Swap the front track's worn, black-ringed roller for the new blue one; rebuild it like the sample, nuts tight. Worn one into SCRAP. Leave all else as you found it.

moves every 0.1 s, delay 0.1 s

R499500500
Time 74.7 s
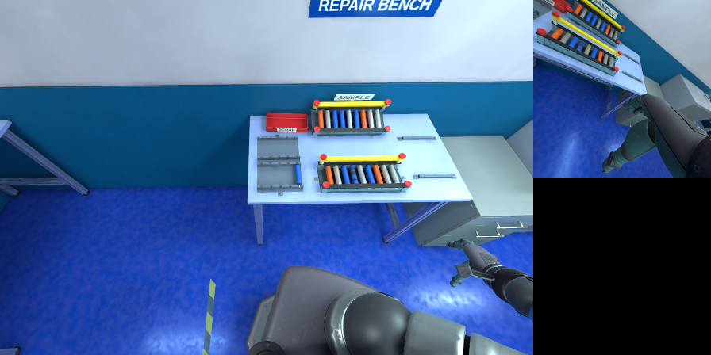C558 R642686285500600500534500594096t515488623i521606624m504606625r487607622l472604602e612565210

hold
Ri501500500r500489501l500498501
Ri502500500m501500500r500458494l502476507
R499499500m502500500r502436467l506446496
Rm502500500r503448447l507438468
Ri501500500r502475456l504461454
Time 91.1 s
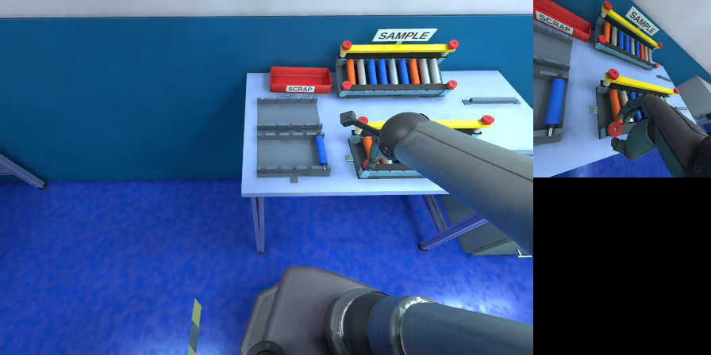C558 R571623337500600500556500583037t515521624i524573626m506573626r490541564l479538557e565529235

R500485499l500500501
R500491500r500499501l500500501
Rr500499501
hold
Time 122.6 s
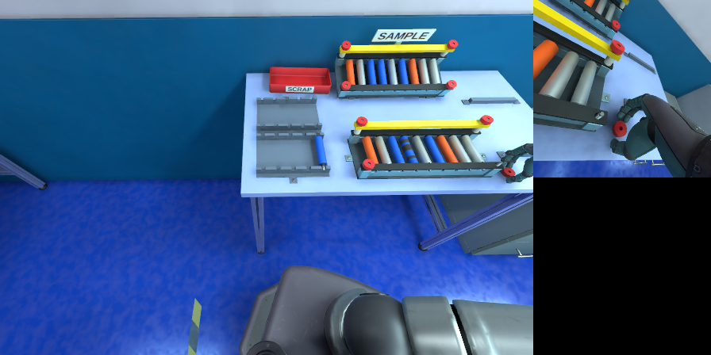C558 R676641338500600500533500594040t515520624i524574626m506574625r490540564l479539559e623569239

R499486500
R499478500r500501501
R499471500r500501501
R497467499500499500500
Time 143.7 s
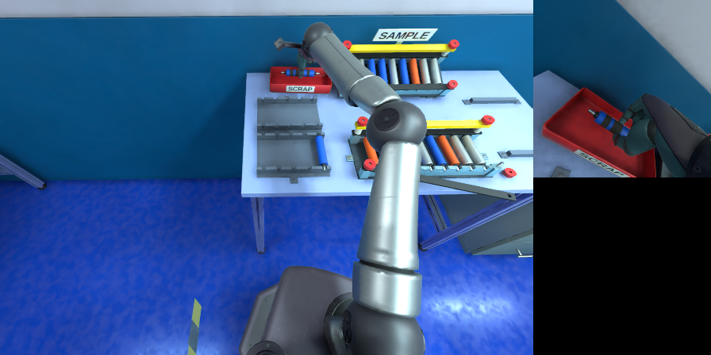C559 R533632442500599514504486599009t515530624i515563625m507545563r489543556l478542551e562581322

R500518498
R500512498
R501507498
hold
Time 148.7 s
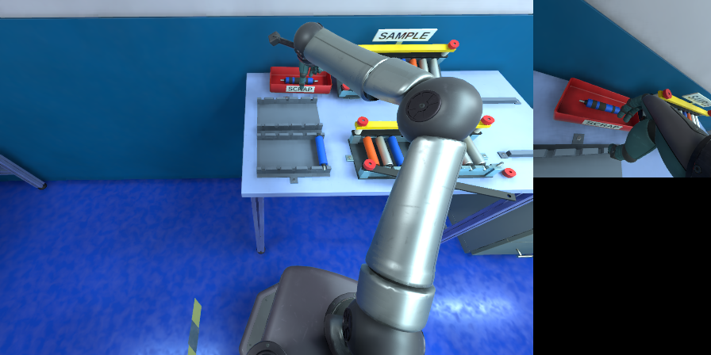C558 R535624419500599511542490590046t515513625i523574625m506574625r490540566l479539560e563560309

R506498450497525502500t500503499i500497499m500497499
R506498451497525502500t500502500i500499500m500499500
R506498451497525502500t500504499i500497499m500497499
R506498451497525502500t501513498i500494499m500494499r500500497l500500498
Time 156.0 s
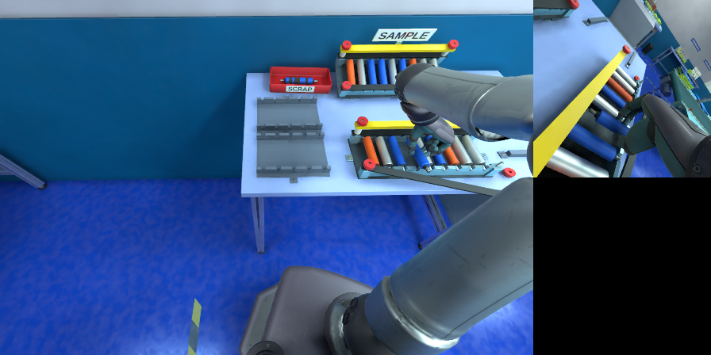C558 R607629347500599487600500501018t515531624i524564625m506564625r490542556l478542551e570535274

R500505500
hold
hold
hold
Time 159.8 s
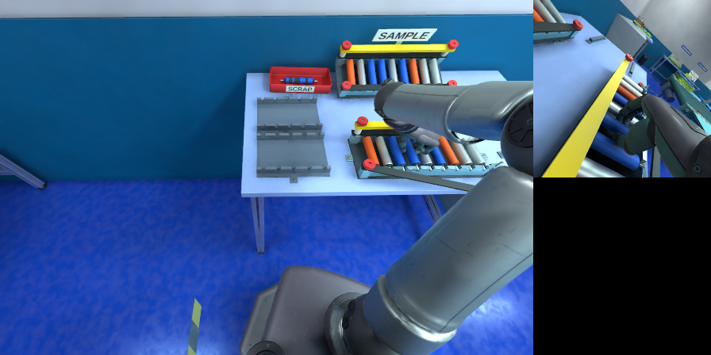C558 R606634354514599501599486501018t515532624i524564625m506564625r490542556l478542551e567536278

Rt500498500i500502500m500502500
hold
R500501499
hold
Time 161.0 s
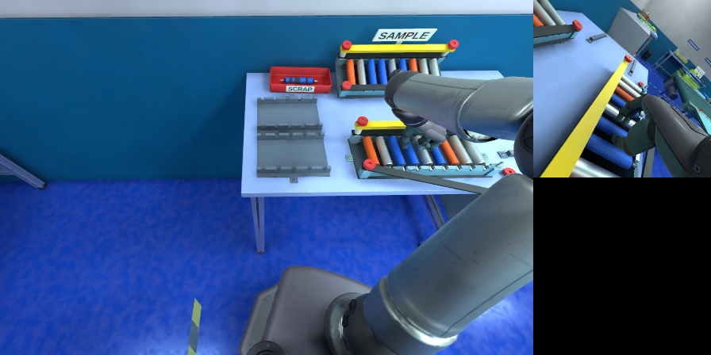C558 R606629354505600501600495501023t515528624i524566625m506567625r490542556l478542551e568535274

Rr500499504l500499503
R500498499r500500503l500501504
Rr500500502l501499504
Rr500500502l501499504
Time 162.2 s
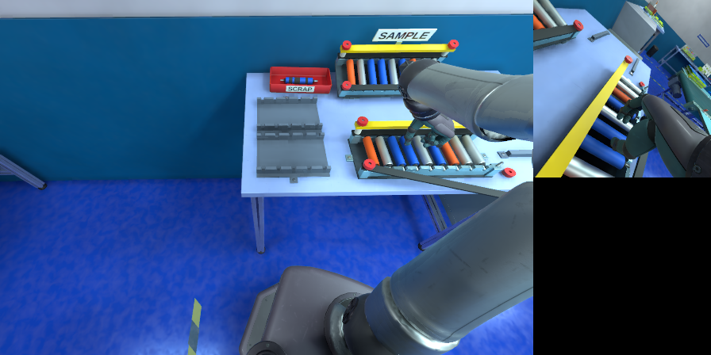C558 R607625353500600500600500504034t515522624i524571625m507572625r490540566l479539559e569534270

R529497479500479500500
R531498477501477500500
R532499475501477500500
R533499475501477499500
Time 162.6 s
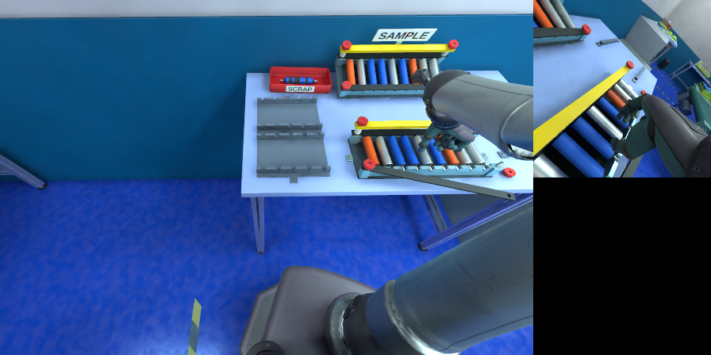C558 R617625346499600500596501527035t515522624i524572625m507572625r490540566l479539559e568531260

R533499475500477499500
R533499476500476499500
R533499475500476500500
R533499475501476500500e517501476
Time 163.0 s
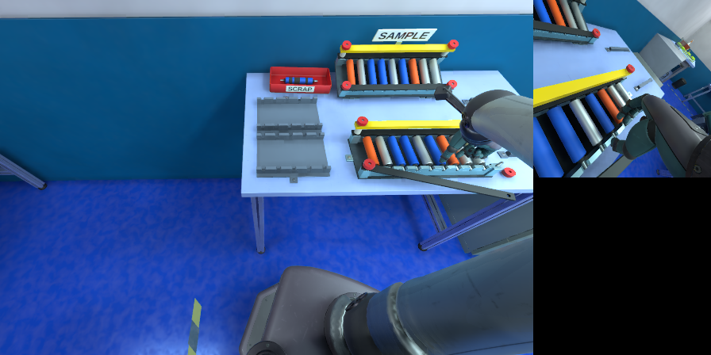C558 R627625339500600500586501551035t515522624i524572625m507572625r490540566l479539559e569530253

R533499475501476500500e524504473
R533499475501476499500e530507469
R533499475500476499500e536511465
R533499475500476499500
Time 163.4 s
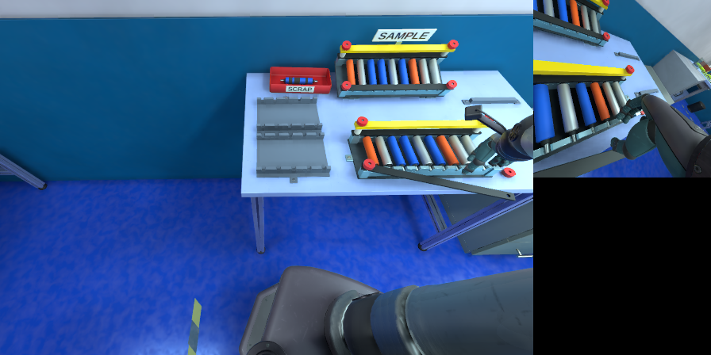C558 R637625332499600500570501572035t515522624i524572625m507572625r490540566l479539559e577532245

R533499475500476499500
R533498475501476500500
R533498475501476500500
R532499476501477500500
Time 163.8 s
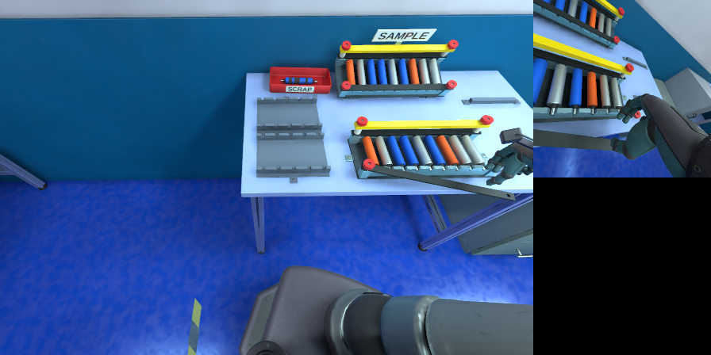C558 R646625325500600500552500586035t515522624i524572625m507572625r490540566l479539559e587536235

R530502477501478499500
R524506481500482499500
R517509486500487500500
R510508492
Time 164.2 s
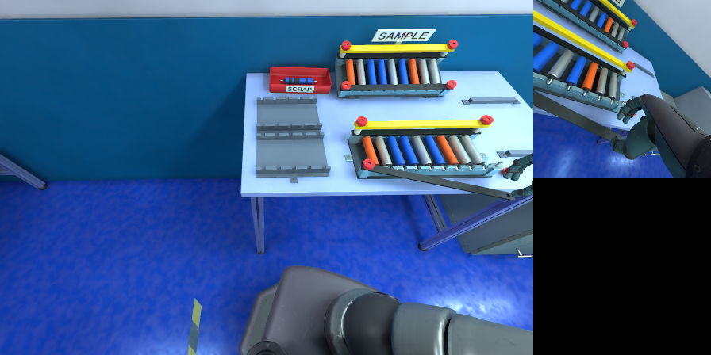C558 R657626317500600500528500596035t515522624i524572625m507572625r490540566l479539559e602549222

R504506496500496500500
hold
hold
hold
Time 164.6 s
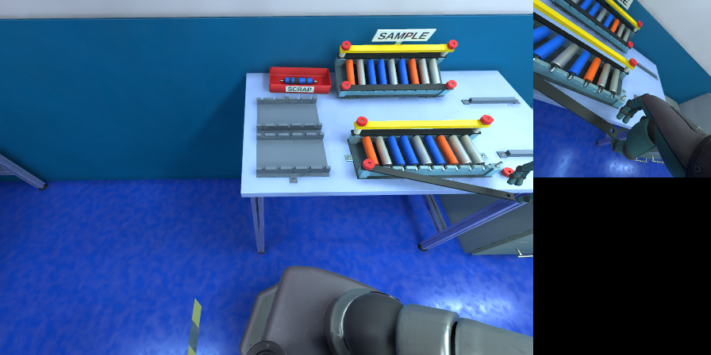C558 R659628316500600500523500597035t515522624i524572625m507572625r490540566l479539559e604551221

R499499500
hold
hold
R498498500
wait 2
R499499500
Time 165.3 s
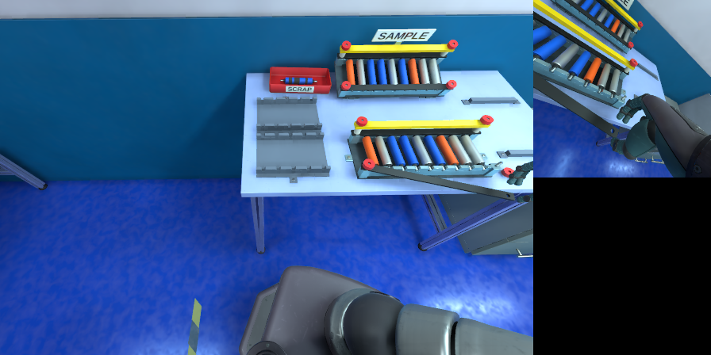C558 R658628316500600500523500597035t515522624i524572625m507572625r490540566l479539559e604551221

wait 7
R499500499
hold
hold
R499502500
R499505500
R499510500
R499514499500501500500
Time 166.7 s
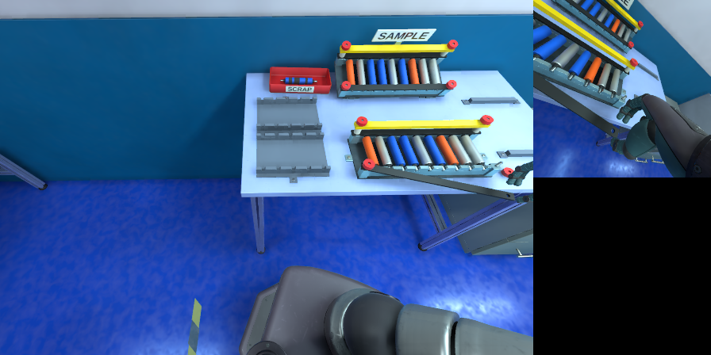C558 R658629316500600500523500597035t515522624i524572625m507572625r490540566l479539559e604551221

R499516499
R499516499
R499511500
hold
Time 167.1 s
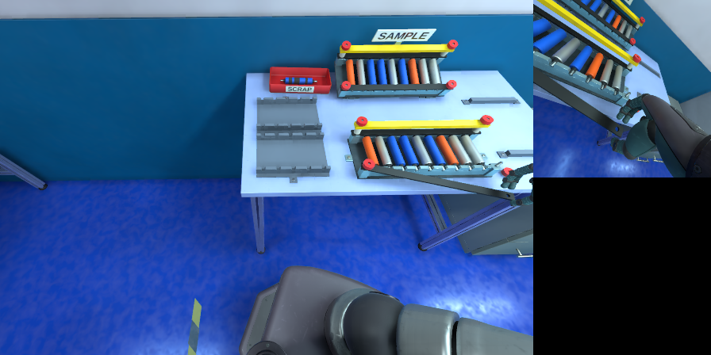C558 R658633316500600500524500597035t515522624i524572625m507572625r490540566l479539559e605552222

hold
hold
hold
Rt500511500i500488500m500489500
hold
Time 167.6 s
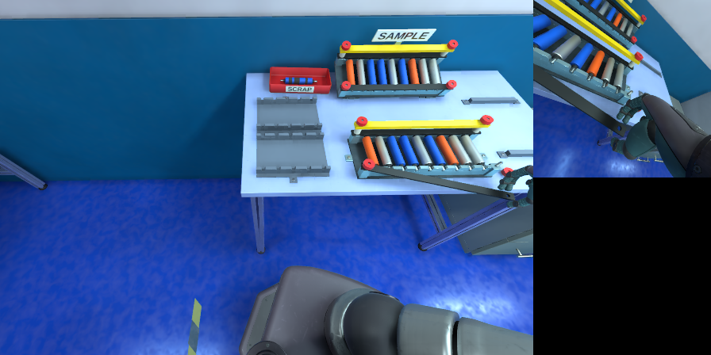C558 R658635316500600500524500597034t515522624i524572625m507572625r490540566l479539559e606552222

Rt500503500i500499500m499500500
Rt501509498i499497499m499497499r500500499l500500499
Rt501516495i499493497m499494497r500500497l500500497
Rt502522493i498488497m500489497l501500497
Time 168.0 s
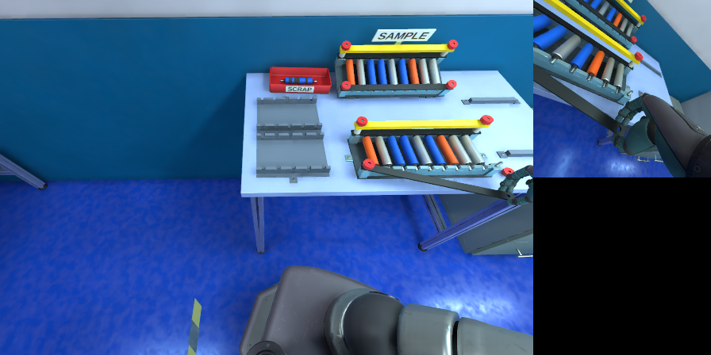C558 R658635316500600500524500597021t515530624i524565625m506566625r490540566l479539559e606552222

Rm500491497r500500497
Rr500500497l501501497
Rm499491496
R500497499r500500497
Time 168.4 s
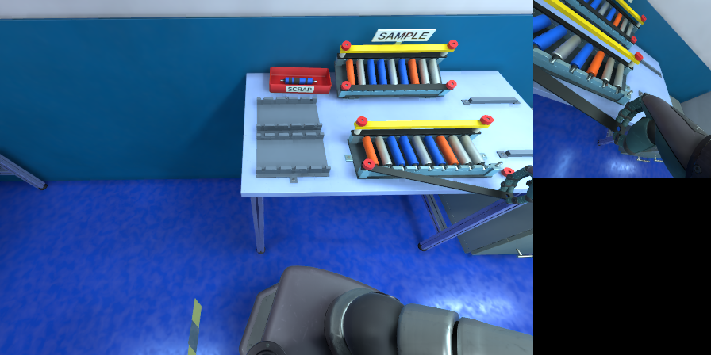C558 R658635316500600500524500597015t515533624i523563625m506564625r490540562l479539556e606552222

R500493501r500500497l500500498
R501488504500499499500
R501485511500496499500
R503483519500493500500r500501498l500501498
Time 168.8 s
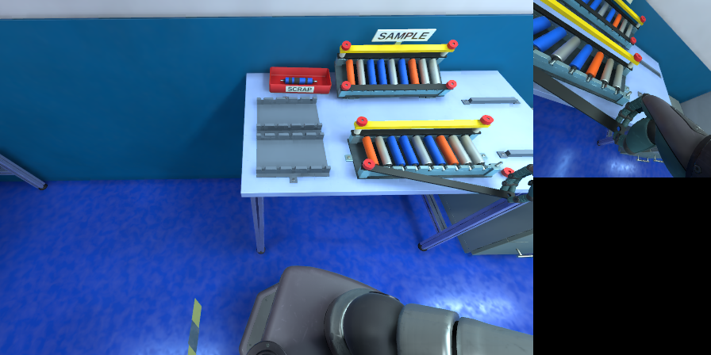C558 R659633317500600500524500597015t515533624i523563626m506563625r490540559l479540553e606552222

R504484528500491500500
R504486534500489500500e521516521
R503489537500488500500i499490496r499501499l500501499
R502492537500488500500
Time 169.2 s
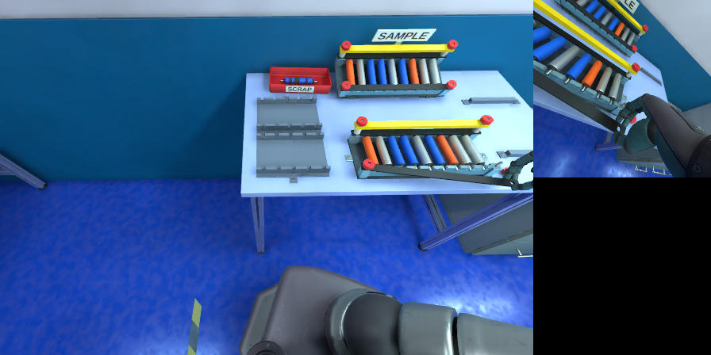C558 R660628324500600500515500599015t515533624i523563626m506563625r491541557l479541551e609554227

R501495534500489500500
R500497529501491500500r500502499
R500498521501493500500
hold
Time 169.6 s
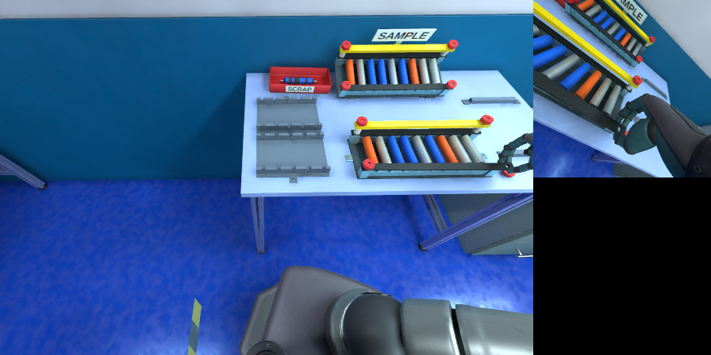C558 R661627336500600500502500600015t515533624i523563625m506563625r490542556l478542551e617561236

R499498505
hold
hold
hold
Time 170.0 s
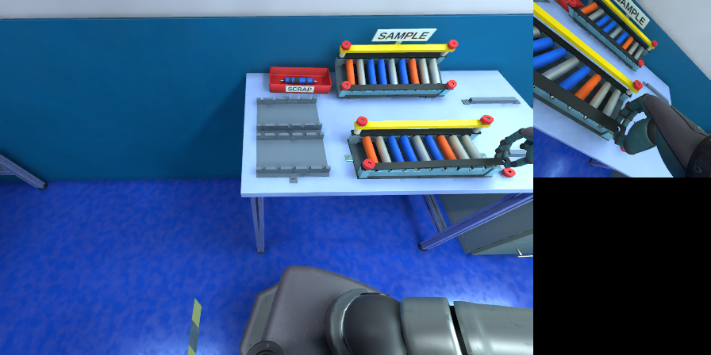C558 R661626338500600500499500600015t515533624i523563625m506563625r490543556l478542551e617561237

R499500500
R499502500
R500504500
R500506500
R500506500
R499506500
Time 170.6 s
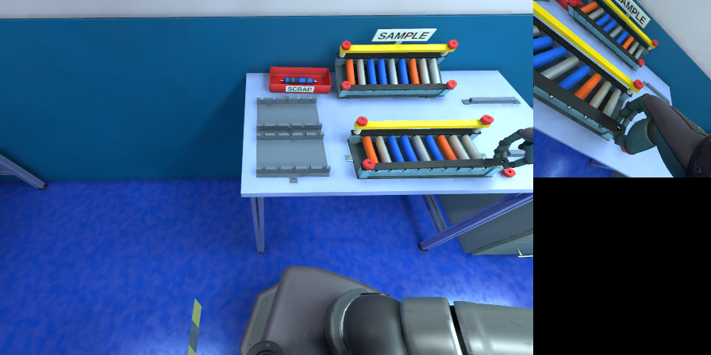C558 R661628338500600500499500600015t515533624i523563625m506563625r490543556l478542551e618562237

hold
hold
hold
hold
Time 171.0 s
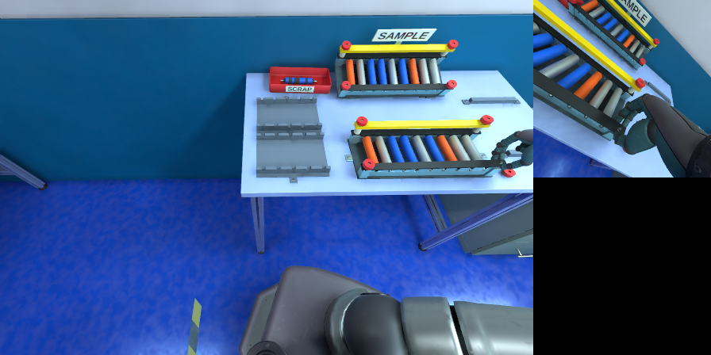C558 R661629339500600500499500600015t515533624i523563625m506563625r490543556l478542551e618563237

R499500499
R499501499
R500504499
R500505499
R499506499
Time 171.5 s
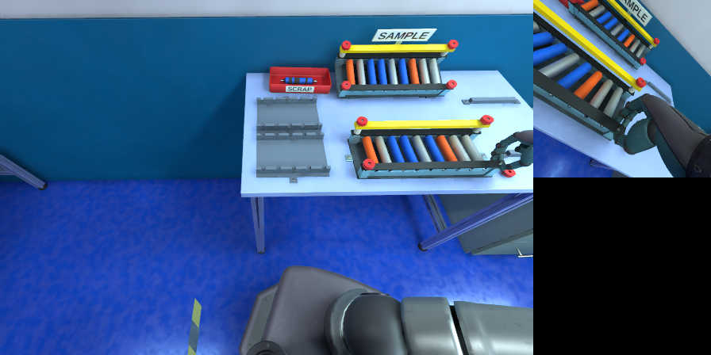C558 R661630338500600500499500600015t515533624i523563625m506563625r490543556l478542551e618563237

R499506499
hold
hold
hold
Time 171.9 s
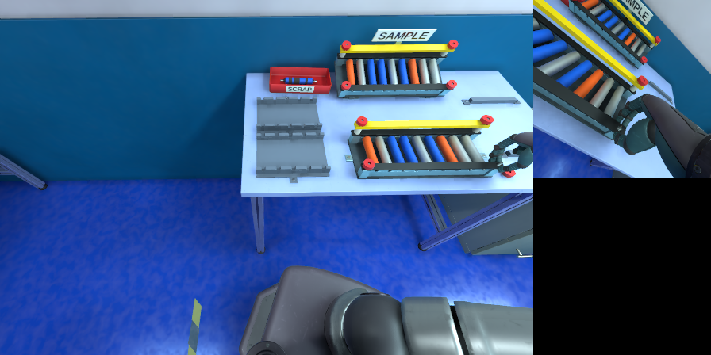C558 R661632338500600500499500600015t515533624i523563625m506563625r490543556l478542551e619563237

hold
hold
Rt501510497i500495499m500495498
Rt500499500i500499500m500499500
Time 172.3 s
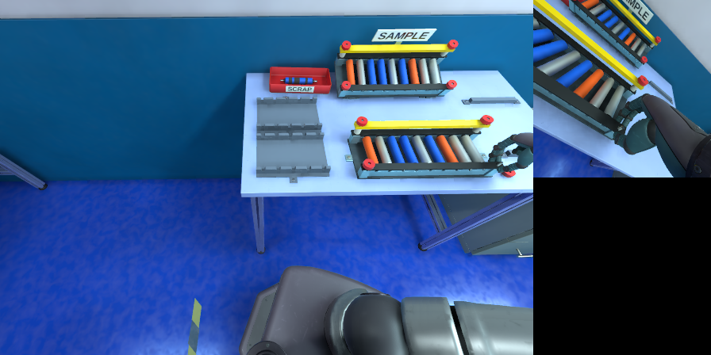C558 R661632338500600500499500600015t515533624i523563625m506563625r490543556l478542551e619563237

Rt500498500i500502500m500502500
Rt500496500i500504500m500504500
Rt500489500i500511500m500511500r500499502l500499501
Rt500487500i500511500m500511500r500497503l500498505
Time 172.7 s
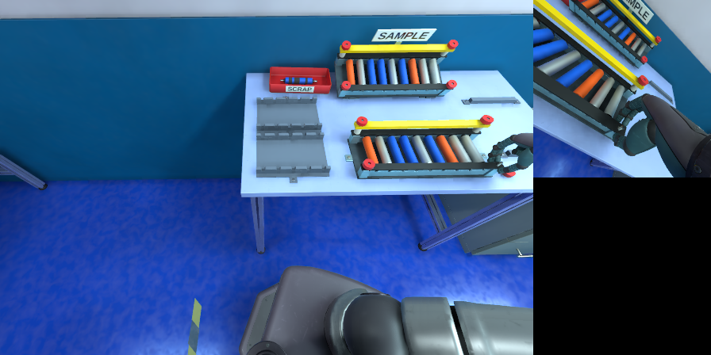C558 R661632338500600500499500600026t515528624i524568625m506568625r490543556l478541551e619564237

R499499500t500491500i500507500m500507500r500498506l500499504
Ri500502500r500499504l501498504
Rr500500503l501499504
Rr500500502l501499504
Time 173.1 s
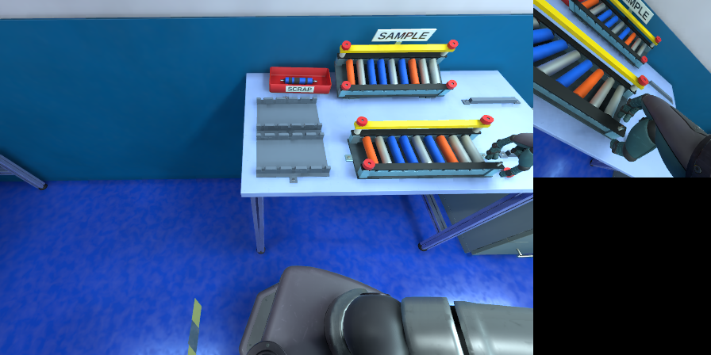C558 R661632339500600500499500600041t515519624i524575625m506575625r490540561l478539555e619564237

R499497499r500500502l500501503
R499493499r500500502l500500502
R500487499500501500500r500500502
R502481499500502500500r500500502
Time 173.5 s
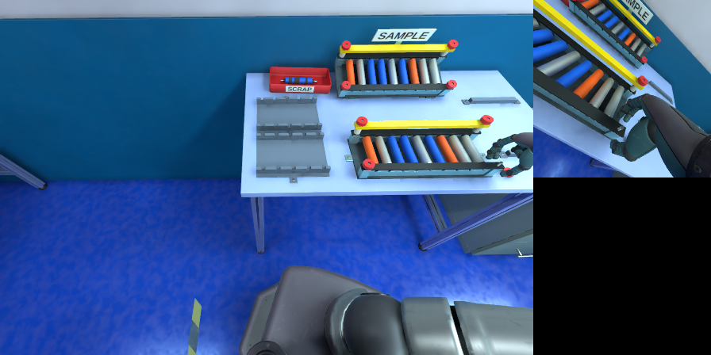C558 R661631338500600500499500600042t515519624i524575625m506575625r490540564l478539559e618563237

R508479500500506500500r500500502
R516482500500512499500
R525488500500517499500
R531494500500521500500
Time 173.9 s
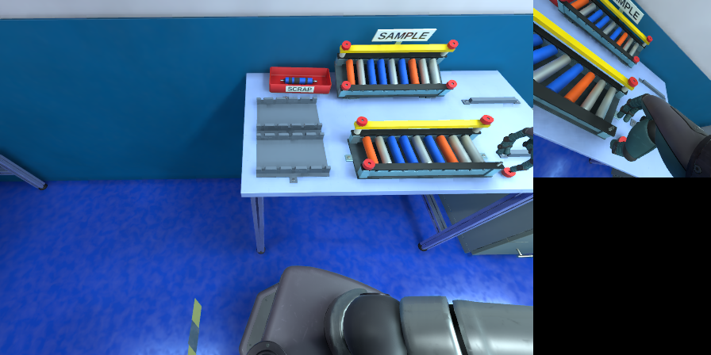C558 R664626339500600500507500600042t515519624i524575625m506575625r490540566l478539560e617561238

R531501499500521500500
R527509500500519500500
R519518499500514499500e503504507
R511524499
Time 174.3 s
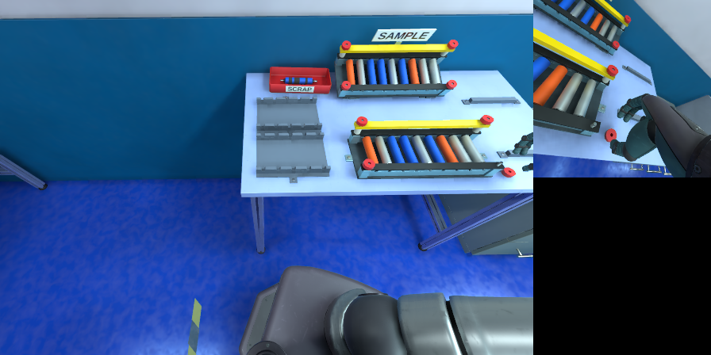C558 R675628339500600500530500595042t515519624i524575625m506575625r490540566l478539560e616560243

R505523499
R501515499
hold
hold
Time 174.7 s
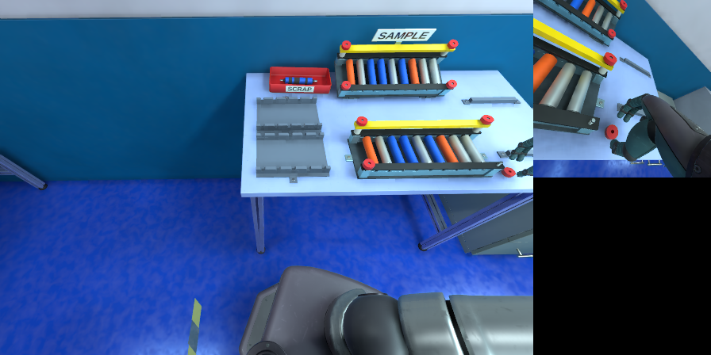C558 R676634339500600500533500594042t515519624i524575625m506575625r490540566l478539560e617562243

hold
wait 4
R499502499
R499505499
R500511499
